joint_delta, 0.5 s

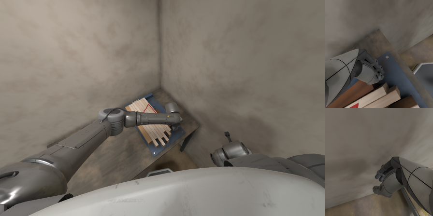R joints -38 16 -8 133 -27 -100 107, 194 -458 127, 10 -3 -99, -23 -97 1, 23, tips 15 31 134, 25 70 135, 7 70 135, -11 71 131. L joints 57 1 -92 72 56 -57 28, 457 -170 30, -26 34 -90, -39 82 42, 0, tips 18 -45 134, 25 -55 135, 6 -54 135, -10 -55 131. Torso joints 924. Base. Head -10 54. Camera 121 -17 805, 57 -10 -81, -18 -98 0

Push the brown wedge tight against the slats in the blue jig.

R504499498499498496499500t501500500i500501501 L504506506484510505482500t500498499i500503499m500501500r499500500
